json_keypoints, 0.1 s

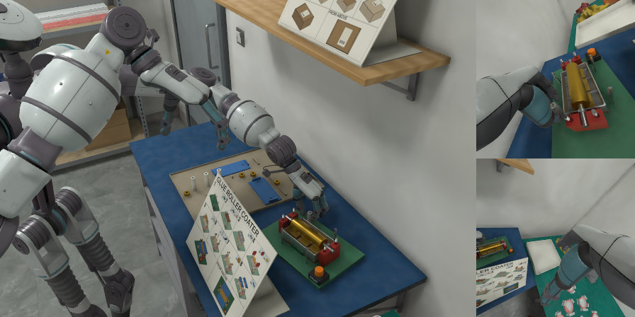R 637 -106 646, 0 0 -100, 100 0 0, 119, tips 21 -14 152, 30 130 154, 6 130 155. L 793 349 81, 6 -1 -100, -96 27 -6, 28, tips 21 -34 153, 30 -82 155, 6 -83 155. Base. Camera 1058 -808 1118, -34 76 -56, 92 38 -6
{"right": {"points": [637.2, -106.3, 765.6, 567.4, -105.7, 645.7, 706.4, -105.8, 645.4], "thumb": [21.3, -13.6, 151.9], "index": [30.0, 129.6, 153.6], "middle": [5.7, 130.3, 154.5]}, "left": {"points": [786.0, 349.7, 200.4, 769.9, 354.9, 79.2, 816.0, 342.2, 82.0], "thumb": [21.3, -34.1, 153.3], "index": [30.2, -82.1, 154.7], "middle": [5.9, -82.7, 155.0]}, "base": [0.0, 0.0, 0.000]}

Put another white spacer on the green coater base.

{"right": {"points": [637.2, -106.3, 765.5, 567.3, -105.7, 645.7, 706.3, -105.8, 645.3]}, "left": {"points": [786.0, 349.7, 204.4, 769.8, 354.9, 83.2, 816.1, 342.2, 86.0], "thumb": [21.5, -33.9, 153.3], "index": [30.2, -82.0, 154.7], "middle": [5.9, -82.6, 155.0]}, "base": [0.1, -0.1, 0.000]}
